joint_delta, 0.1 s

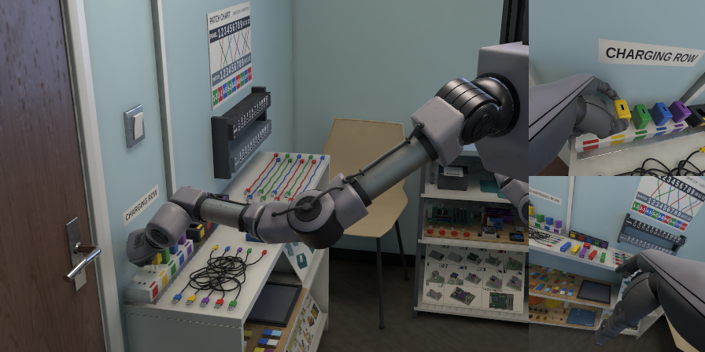R joints 9 -3 122 33 -88 -12, 498 -128 153, 8 40 -92, 86 44 26, 96, tips 15 -12 123, 26 105 124, 5 106 125, -16 106 122, -40 102 103. L joints 21 52 58 74 -44 26, 563 657 101, 45 -52 -73, -70 -71 7, 8, tips 20 -39 124, 24 -90 126, 5 -34 76, -11 -33 67, -26 -32 61. Torso joints 457. Base. Camera -758 1174 785, 80 -50 -34, -54 -84 -3

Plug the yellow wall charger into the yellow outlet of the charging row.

R501501499501500501500t500500500i500500500r500500500 L502498500489500504492t503479491i498524498m500500500r500500500l500500501 B500500500
